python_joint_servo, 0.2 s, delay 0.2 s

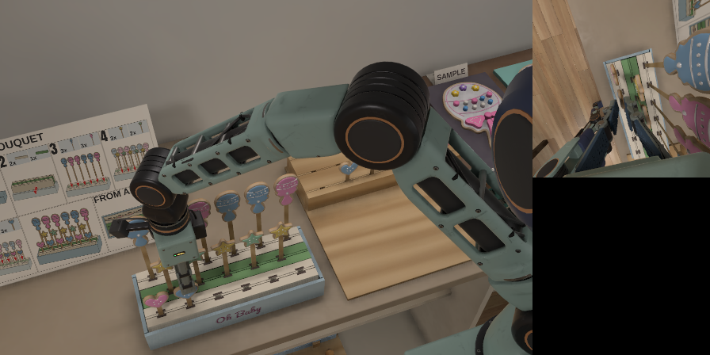R joints -47 42 8 87 -7 52 -33, 377 442 167, 1 0 -100, 100 0 1, 15. Torso joints 434. Base. Camera -210 452 1095, 62 -18 -76, -32 -95 -3
arm.servo_j([-0.817, 0.725, 0.136, 1.515, -0.124, 0.903, -0.579])
arm.gripper.move(0.015)
torso.move(0.434)
base.move(0.000, 0.000, 0.000)

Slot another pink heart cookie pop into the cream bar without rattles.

arm.servo_j([-0.768, 0.536, 0.115, 1.790, -0.089, 0.816, -0.646])
